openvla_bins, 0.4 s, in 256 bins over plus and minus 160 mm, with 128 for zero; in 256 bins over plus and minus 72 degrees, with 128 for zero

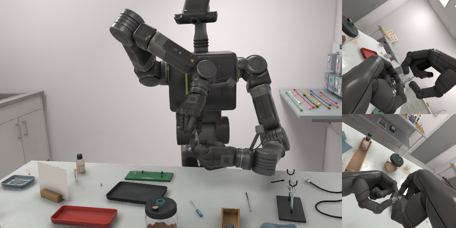R 74 75 983, 0 98 19, -47 17 -87, 7, tips 17 31 106, 18 63 108, 6 43 74, -10 40 66, -22 39 59. L 74 90 992, -70 -31 64, 71 -20 67, 0, tips 18 -35 106, 19 -55 108, 7 -45 63, -10 -43 56, -22 -42 51. Base. Camera 502, -4 -97 -24

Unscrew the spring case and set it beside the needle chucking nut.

129 127 129 128 127 127 7 128 131 128 128 125 128 128 128 128 128 128 128 128 128 128 128 128 128 128 128 128 0 128 128 128 128 128 128 128 128 128 128 128 128 128 128 128 128 128 128
